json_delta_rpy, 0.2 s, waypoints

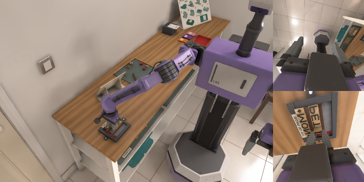R 532 -471 56, 0 0 -100, 1 100 0, 24. L 573 191 469, 0 0 -100, 0 -100 0, 94. Base. Camera 1018 36 1033, -58 -40 -71, -57 82 0

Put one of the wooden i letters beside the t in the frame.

{"right": {"position": {"x": -1.6, "y": -1.1, "z": -20.0}, "rotation": {"roll": 0.0, "pitch": -0.1, "yaw": 0.2}, "grip": 0.21}, "left": {"position": {"x": 0.3, "y": 0.3, "z": -0.9}}, "base": {"forward": 0.8, "left": 0.0, "turn_left": 0.0}}
